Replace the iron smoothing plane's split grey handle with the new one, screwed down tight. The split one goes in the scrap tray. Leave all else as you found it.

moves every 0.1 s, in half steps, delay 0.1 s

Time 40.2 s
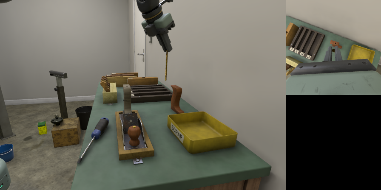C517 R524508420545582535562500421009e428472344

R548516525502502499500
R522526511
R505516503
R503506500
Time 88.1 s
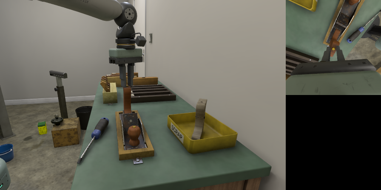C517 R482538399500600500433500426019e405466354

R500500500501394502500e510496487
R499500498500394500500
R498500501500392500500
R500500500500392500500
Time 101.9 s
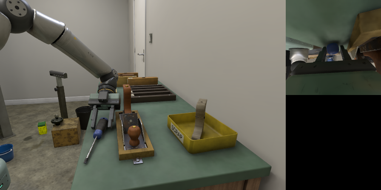C517 R461570378501560420600500501046e410482372

R500500500500500500467
hold
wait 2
R497486500501500502500
R496470501503500500500
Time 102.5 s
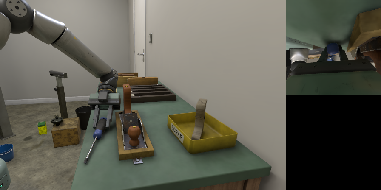C517 R461570378501560420600500501032e410482372

R493444501504500499500
R490422503507500499500
R493406503516498500500
R498402507523498500500
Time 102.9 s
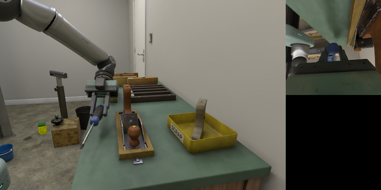C517 R460555379501565424600500501032e407475366

R506406508530500499500
R513414513536498500500
R514416514536498500500
R514416514536498500500
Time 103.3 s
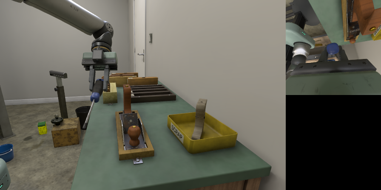C517 R461535381502581442600499502032e403464351

R515416516537498498500
R516416513537498498500
R515418516537496498500
R517424517538496500500
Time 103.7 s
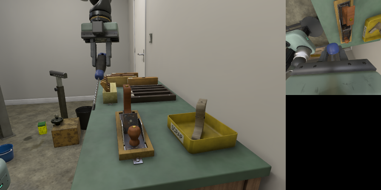C517 R465516384504595468600497504032e400458340

R517432517537498501500
R519440518536498500500
R519448521537496498500
R519454521538496500500
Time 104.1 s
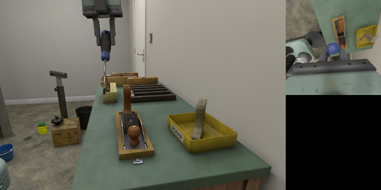C517 R469501389505600496600496505032e399455332

R522464521537496501500
R523472522537496501500
R523476522538496500500
R522478521538496500500
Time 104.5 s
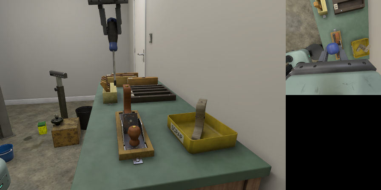C517 R473493393504597525600495507032e399454328

R522480521536496500500
R522482521534496501500
R517492517528496500500
R512506511520496499500
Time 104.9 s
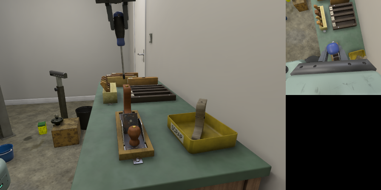C517 R478489398502586550599493508032e400454324

R505518506510498500500
R503524500
R500518500
R500508500500500500500
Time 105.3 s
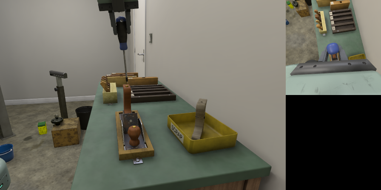C517 R480493399502583556599492509032e400454323

hold
hold
R500506500500498500500
R498512501
R498512501500498500500
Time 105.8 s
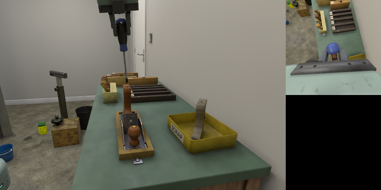C517 R480494399501583556599492510032e400454323

R500508500
R500506500
R500506500
hold
